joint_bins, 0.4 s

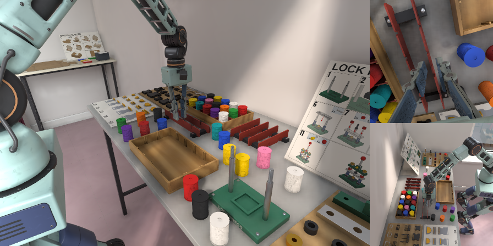R joints -30 44 2 88 -2 49 117, 506 289 837, 0 -1 -100, -99 -10 0, 22. Torso joints 312. Base. Camera 168 -449 1184, 39 81 -43, 89 -46 -5

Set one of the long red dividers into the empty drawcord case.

132 134 134 129 121 121 133 34 128 128 128 128
